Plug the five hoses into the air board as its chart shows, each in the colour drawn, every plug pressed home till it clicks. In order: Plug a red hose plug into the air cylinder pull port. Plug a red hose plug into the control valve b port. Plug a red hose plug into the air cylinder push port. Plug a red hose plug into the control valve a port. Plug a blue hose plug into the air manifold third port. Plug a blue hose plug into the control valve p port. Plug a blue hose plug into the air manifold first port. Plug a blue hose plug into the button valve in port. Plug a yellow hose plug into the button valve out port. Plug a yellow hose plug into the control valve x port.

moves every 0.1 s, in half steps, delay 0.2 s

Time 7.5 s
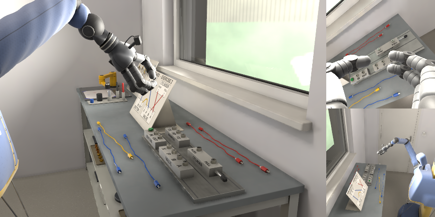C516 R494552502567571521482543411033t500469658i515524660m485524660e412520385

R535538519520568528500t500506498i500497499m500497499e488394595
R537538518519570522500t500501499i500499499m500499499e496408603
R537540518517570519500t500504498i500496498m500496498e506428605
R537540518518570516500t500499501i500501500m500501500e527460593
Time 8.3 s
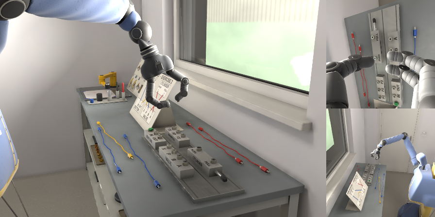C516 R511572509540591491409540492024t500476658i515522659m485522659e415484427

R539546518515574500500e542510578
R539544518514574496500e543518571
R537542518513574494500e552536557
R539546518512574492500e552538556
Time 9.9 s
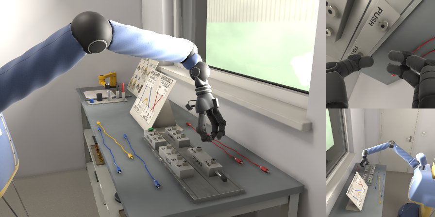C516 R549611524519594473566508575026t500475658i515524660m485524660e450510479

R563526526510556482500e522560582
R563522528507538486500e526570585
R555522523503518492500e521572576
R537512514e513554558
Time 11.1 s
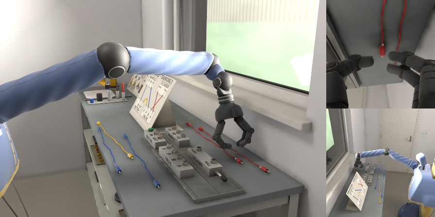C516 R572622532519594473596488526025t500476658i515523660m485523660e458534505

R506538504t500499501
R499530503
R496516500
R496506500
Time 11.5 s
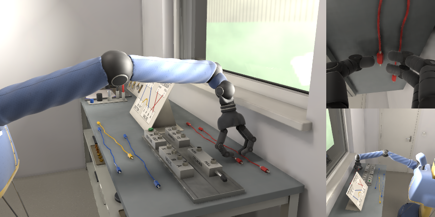C516 R574631532519594473596488526023t500476658i515522660m485522660e460539506

hold
hold
hold
hold
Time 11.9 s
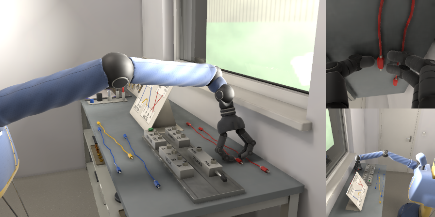C516 R574633532519594473596488526023t500477659i515522660m485522660e460540505

hold
R494494501
R495492502
hold
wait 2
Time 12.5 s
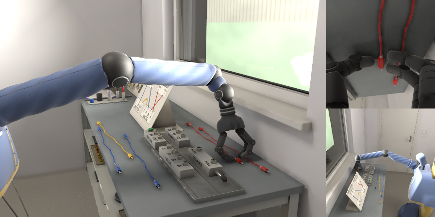C516 R574633533519594473596488526023t500477659i515522660m485522660e460539505

R496498500
R496502500
R497506499
R498508501
hold
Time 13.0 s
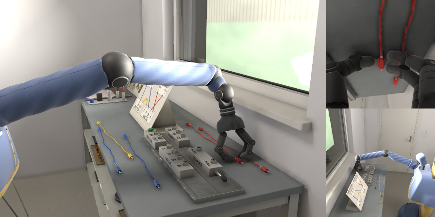C516 R574633533519594473596488526023t500477659i515522660m485522660e460539504

R496496502t500499500
hold
hold
hold
hold
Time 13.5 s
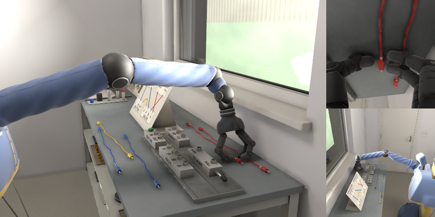C516 R574634533519594473596488526024t500476659i515522660m485522660e460540504

hold
Rt500505500i500495500m500495500
R496496502
Rt500505500
Rt500504500i500495500m500495500
Ri500495500m500495500
Rt500503500m500495500
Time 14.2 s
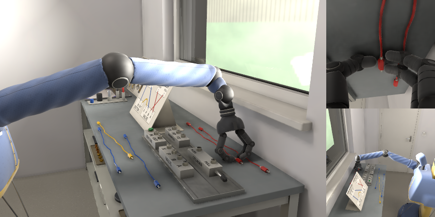C516 R574634533519594473596488526015t500480659i515518660m485518660e460540504

Rt500504500i500495500m500495500
Rt500504500i500495500m500495500
Rt500499499i500495500m500500499
Ri500495500m500500499
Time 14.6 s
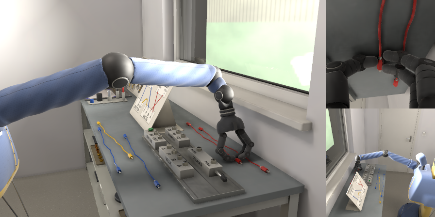C516 R574634533519594473596488526007t500483659i515513660m485514660e460540504

Rt500506496i500498498m500495497
Rt500513493i500493495m500489495
Rt500516492i500492495m500487494
Rt500516491i500491495m500486493
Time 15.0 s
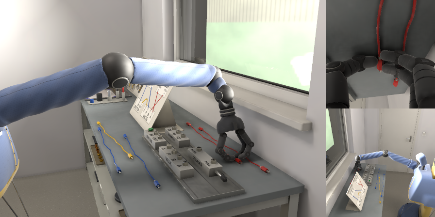C516 R574634533519594473596488526005t500483658i515508659m485513660e460540504

hold
Rt500518489i500489493m500483491
Rt500519487i500487492m500481490
Rt500520487
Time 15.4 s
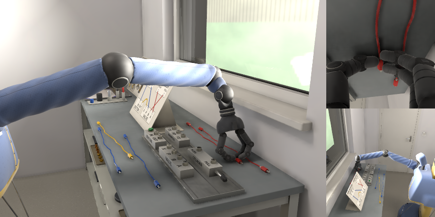C516 R574634533519594473596488526004t500485659i515508659m485515661e460540504

Ri500487491
Ri500487491m500480489
R498500501
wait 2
R496482500
R493462499
R488442497t500519487i500488492m500481490
R482434495502498499500t500516490i500490494m500483492
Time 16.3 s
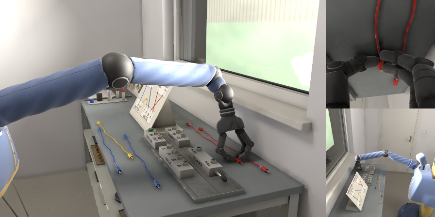C516 R574633533519594473596488526003t500486659i515507660m485515661e460539505

R482438495501488497500t500515490i500491494m500484492
R486452493501476493500t500516489i500490493m500483491
R487468495500462485500e482436407
R489478494498452481500t500518488i500488492m500481490
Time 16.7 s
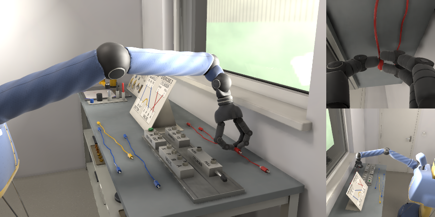C516 R571621532522594474595487530003t500486659i515507660m485515662e458530499

R487482500496444477500t500521486i500486491m500479489
R488484499493434475500m500479488
R488484499487430471500e476476384
R490482498482430471500i500485490e489514375
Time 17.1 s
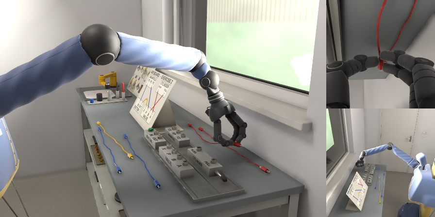C516 R570616531541590482577477560003t500486660i515507660m485515662e453516477

R491482500478434471500e503554367
R493484494471436469500e503564376
R495484494465436467500e491536403
R494482496460438465500e486530416
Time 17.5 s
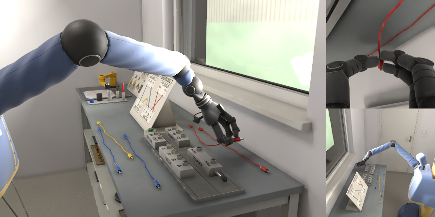C516 R568612531563577498532477592003t500486660i515507660m485515662e449516451

R493478499458442466500e487526427
R494484496455446468500e483512444
R496482495452450467500e480492461
R494484496450452468500e480488472
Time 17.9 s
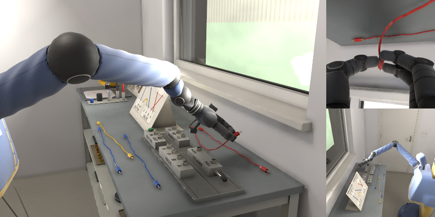C516 R567609530578562510485504599002t500486660i515507660m485515662e447522432

R497482497446454468500e480482480
R497482497444458468500e482480490
R498482496442462469500e485476496
R500482496440462470500e486472504
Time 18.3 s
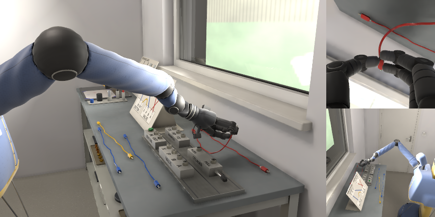C516 R567605529586547518458547578002t500486660i515507660m485515662e442518427

R502482495438464471500e490488493
R503484492439468473500e496506486
R507488490442472474500e498508486
R509488491439472473500e503528472
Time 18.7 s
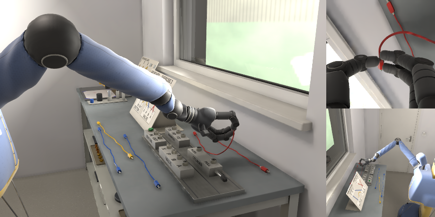C516 R568601528590537523456583535002t500486660i515507660m485515662e438512427

R510488493437472474500e506540464
R510490489436474474500e508550459
R511490491436476474500e508558455
R511492491434476475500e508568450
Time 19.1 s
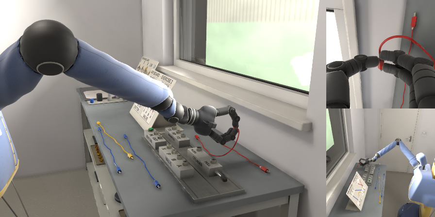C516 R570599526591532526471595485002t500486660i515507660m485515662e438516422

R513492490432474476500e510572454
R513492490429476475500e509572456
R513494490432476476500e509572463
R513496490430476477500e507570466
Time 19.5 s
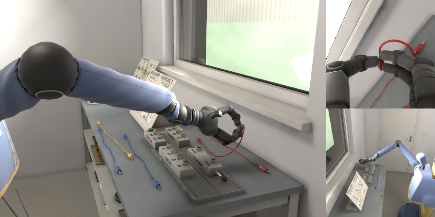C516 R573598524592529527494577437002t500486660i515507660m485515662e439528412

R515494489432478476500e506542484
R519494485443480480500e501524488
R521492479456484485500e500516489
R508486464474492492500e487510477
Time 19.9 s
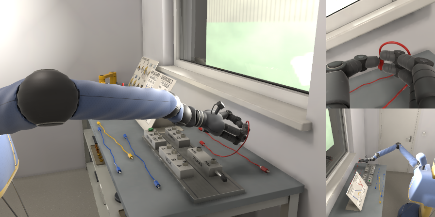C516 R577598521592529527517534408002t500486660i515507660m485515662e440539406

R487474453e474504461
R450462453t500520486i500487491m500479488e457496445
R415458464t500516489i500489493m500482490e447492436
R397458472e442494434
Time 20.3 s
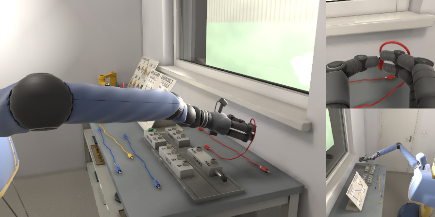C516 R578595513592528528525512404002t500486660i515507660m485515662e437540401

R392468475500500500500t500518487i500488492m500481489e441500437
R398502478t500520486i500486491m500479488e449514442
R413538482t500521485i500485490e465532452
R450564492e488536473
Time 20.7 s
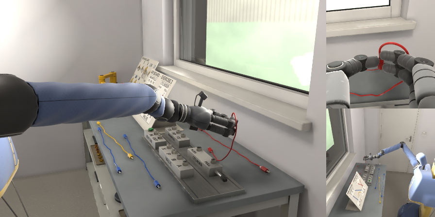C516 R558588506592528528525512404003t500486660i515507660m485515662e424539387

R482574499e504538489
R497566503t500520486i500487491e510532498
R496550502t500517489i500489493m500482490
R495522502t500516490i500490494m500483491
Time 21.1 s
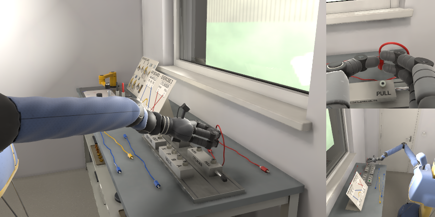C516 R547600503592528528525512404002t500486660i515507660m485515662e421545380

hold
hold
hold
hold
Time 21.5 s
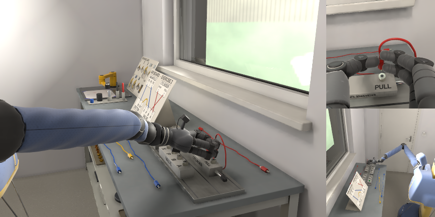C516 R546607503592528528525512404002t500486660i515507660m485515662e422548380

hold
hold
R501496502
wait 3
R496486502
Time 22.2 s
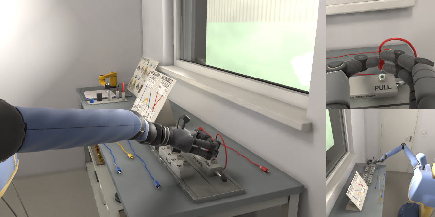C516 R547607503592528528525512404002t500486660i515507660m485515662e422548380

R496476502
R496480502
R498490501
hold
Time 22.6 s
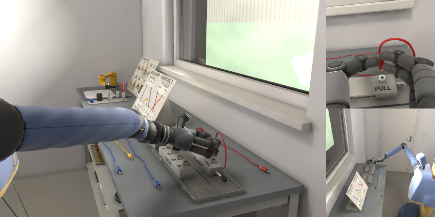C516 R546605503592528528525512404002t500486660i515507660m485515662e422547380

hold
R495506502498500501500
R492516501
R493522499497500503500
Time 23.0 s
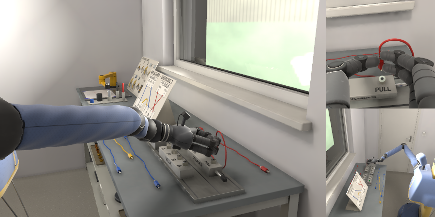C516 R547604503592528528525512404002t500486660i515507660m485515662e421547380

R493520499
R495514502
R498512501
R503510501e503500503
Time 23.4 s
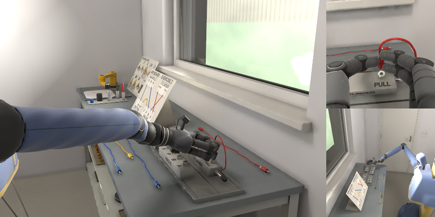C516 R545609503591530527525511404002t500486660i515507660m485515662e422548380

R503510503e508500507
R503514503t500518488i500488492m500481490e505508502
R501520502t500519486i500487491m500480489
Rt500521485i500485490m500478488
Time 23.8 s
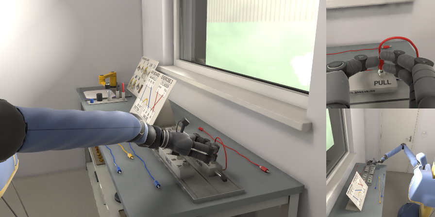C516 R546610503591530527525511404002t500486660i515507660m485515662e423548381

hold
hold
R501512502
R501506502
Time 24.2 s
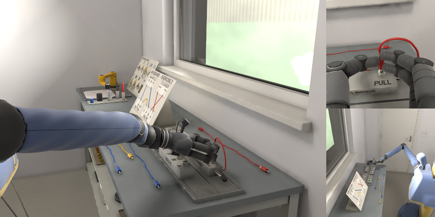C516 R546611503591530528525512404002t500486660i515507660m485515662e423549381

R501504502
hold
hold
hold
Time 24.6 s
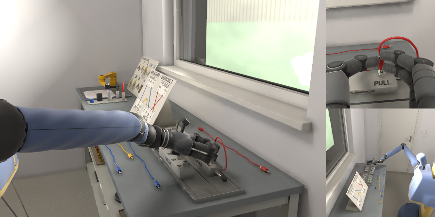C516 R546610503591531527525511404002t500486660i515507660m485515662e423548381

hold
R498506501
R498504501
hold
R498504501
hold
R501502502
R501500502
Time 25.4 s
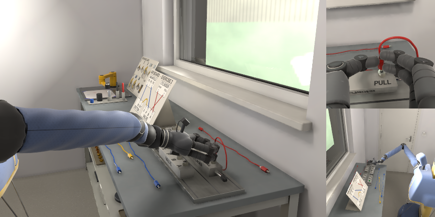C516 R546610503591530528525511404002t500486660i515507660m485515662e422548381

hold
R497498499
hold
R496498502
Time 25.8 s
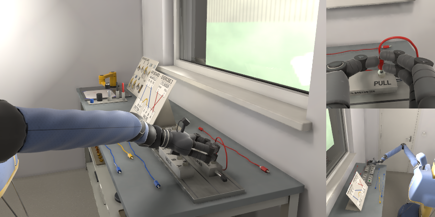C516 R546610503591531527525511404002t500486660i515507660m485515662e423548381

R496496506t500520486i500487491m500480488
Rt500521485i500485490m500478487
R497498503t500520486i500486491m500479488
R496502502t500517488i500489492m500482490
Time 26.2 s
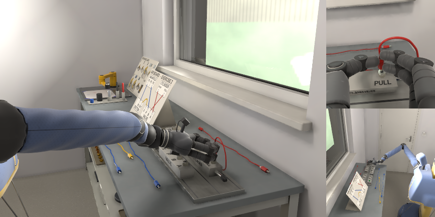C516 R546610503591531528525511404002t500486660i515507660m485515663e422548381

R496504502t500516489i500490493
R498504501t500518488i500488492m500481490
Rt500520486i500487491m500480488
R501502502t500522485i500485490m500478487
